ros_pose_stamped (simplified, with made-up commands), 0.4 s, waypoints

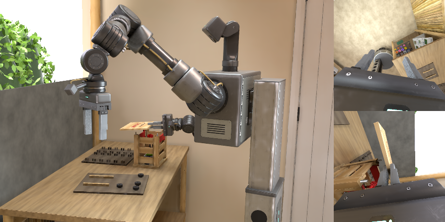R 541 -264 234, 97 23 -9, 9 2 100, 7. L 280 610 383, -1 0 -100, 89 -46 -1, 80. Base. Camera -362 1524 618, 41 -90 -15, -91 -41 2
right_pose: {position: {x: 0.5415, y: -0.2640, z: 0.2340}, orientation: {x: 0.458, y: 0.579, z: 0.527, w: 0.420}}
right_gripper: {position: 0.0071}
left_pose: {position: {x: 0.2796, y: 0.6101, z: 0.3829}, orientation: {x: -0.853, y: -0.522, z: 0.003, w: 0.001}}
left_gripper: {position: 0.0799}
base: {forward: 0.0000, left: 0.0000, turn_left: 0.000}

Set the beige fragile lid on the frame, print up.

right_pose: {position: {x: 0.5158, y: -0.3450, z: 0.2206}, orientation: {x: 0.449, y: 0.550, z: 0.541, w: 0.450}}
right_gripper: {position: 0.0000}
left_pose: {position: {x: 0.2797, y: 0.6106, z: 0.3826}, orientation: {x: -0.853, y: -0.522, z: 0.003, w: 0.001}}
base: {forward: -0.0002, left: 0.0000, turn_left: 0.000}
